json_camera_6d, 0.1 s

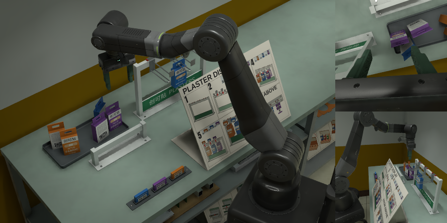R -162 -100 1799, 2 74 68, -88 33 -33, 70. Base. Camera 1363, -2 -74 -67
{"arm": {"position": [-0.162, -0.100, 1.799], "rotation": [0.471, 0.589, -0.656, -0.882, 0.332, -0.335], "gripper": 0.070}, "base": [0.000, 0.000, 0.000]}

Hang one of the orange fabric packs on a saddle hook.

{"arm": {"position": [-0.213, -0.062, 1.793], "rotation": [0.425, 0.603, -0.675, -0.905, 0.294, -0.306], "gripper": 0.070}, "base": [0.000, 0.000, 0.000]}
